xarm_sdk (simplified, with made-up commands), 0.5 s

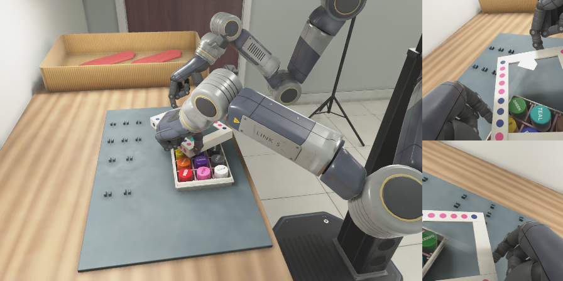R 516 -126 80, 1 31 -95, 100 -2 0, 30, tips 14 15 124, 14 75 125, 6 45 63, -10 43 56, -22 41 51. L 538 49 78, -19 -24 -95, -80 61 0, 26, tips 15 -17 124, 14 -73 125, 6 -45 63, -10 -43 56, -22 -41 51. Base. Camera 591 648 513, -15 -80 -57, -99 17 3
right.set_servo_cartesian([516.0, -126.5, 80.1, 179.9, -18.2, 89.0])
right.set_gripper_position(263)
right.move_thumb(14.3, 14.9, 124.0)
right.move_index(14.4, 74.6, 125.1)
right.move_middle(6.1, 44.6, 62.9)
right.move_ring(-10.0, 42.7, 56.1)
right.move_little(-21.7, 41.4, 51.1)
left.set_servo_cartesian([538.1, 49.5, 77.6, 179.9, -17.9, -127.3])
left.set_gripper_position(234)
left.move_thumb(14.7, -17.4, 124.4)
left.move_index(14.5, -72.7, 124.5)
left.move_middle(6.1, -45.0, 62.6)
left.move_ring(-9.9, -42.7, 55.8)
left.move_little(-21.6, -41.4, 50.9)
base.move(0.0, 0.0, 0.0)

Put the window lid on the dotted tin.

right.set_servo_cartesian([475.6, -58.0, 78.7, 180.1, -18.0, 67.2])
right.set_gripper_position(133)
right.move_thumb(15.9, 24.4, 123.1)
right.move_index(15.7, 67.1, 124.1)
right.move_middle(6.1, 44.6, 62.8)
right.move_ring(-10.5, 42.3, 56.6)
right.move_little(-21.1, 40.6, 51.8)
left.set_servo_cartesian([559.5, 93.2, 76.3, 180.1, -18.2, -149.7])
left.set_gripper_position(101)
left.move_thumb(15.7, -27.2, 123.2)
left.move_index(15.9, -66.6, 123.6)
left.move_middle(6.1, -45.0, 62.5)
left.move_ring(-10.0, -43.0, 55.6)
left.move_little(-21.2, -41.4, 50.8)
base.move(-0.2, -0.1, 0.0)
